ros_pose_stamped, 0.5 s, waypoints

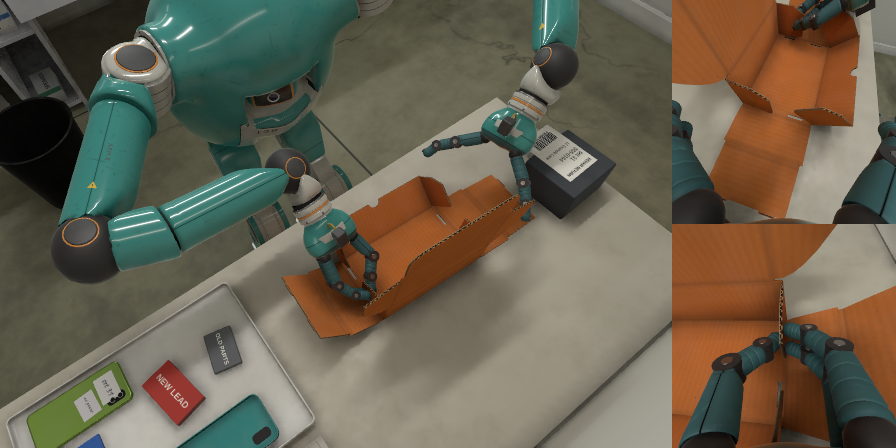R 561 -87 43, 76 10 -64, 8 -99 -6, 0, tips 0 -9 145, 12 7 146, -12 7 146. L 527 162 89, 18 -75 -64, -97 -26 2, 126, tips 0 102 126, 12 -103 128, -12 -100 130. Base. Camera 820 -270 794, -45 24 -86, 55 84 -5
right_pose: {position: {x: 0.5607, y: -0.0866, z: 0.0427}, orientation: {x: -0.904, y: -0.025, z: -0.424, w: 0.044}}
right_gripper: {position: 0.0000}
right_thumb: {thumb_x: 0.0000, thumb_y: -0.0086, thumb_z: 0.1454}
right_index: {index_x: 0.0115, index_y: 0.0065, index_z: 0.1463}
right_middle: {middle_x: -0.0115, middle_y: 0.0071, middle_z: 0.1458}
left_pose: {position: {x: 0.5275, y: 0.1624, z: 0.0891}, orientation: {x: 0.721, y: -0.548, z: 0.330, w: 0.266}}
left_gripper: {position: 0.1261}
left_thumb: {thumb_x: 0.0000, thumb_y: 0.1019, thumb_z: 0.1259}
left_index: {index_x: 0.0115, index_y: -0.1025, index_z: 0.1284}
left_middle: {middle_x: -0.0115, middle_y: -0.1004, middle_z: 0.1298}
base: {forward: 0.0000, left: 0.0000, turn_left: 0.000}

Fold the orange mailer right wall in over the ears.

right_pose: {position: {x: 0.5614, y: -0.0867, z: 0.0391}, orientation: {x: -0.906, y: -0.027, z: -0.420, w: 0.041}}
right_thumb: {thumb_x: 0.0000, thumb_y: 0.0024, thumb_z: 0.1403}
right_index: {index_x: 0.0115, index_y: -0.0022, index_z: 0.1429}
right_middle: {middle_x: -0.0115, middle_y: 0.0009, middle_z: 0.1431}
left_pose: {position: {x: 0.5400, y: 0.1351, z: 0.0302}, orientation: {x: 0.605, y: -0.617, z: 0.392, w: 0.315}}
left_thumb: {thumb_x: 0.0000, thumb_y: 0.1021, thumb_z: 0.1257}
left_index: {index_x: 0.0115, index_y: -0.1020, index_z: 0.1281}
left_middle: {middle_x: -0.0115, middle_y: -0.1016, middle_z: 0.1287}
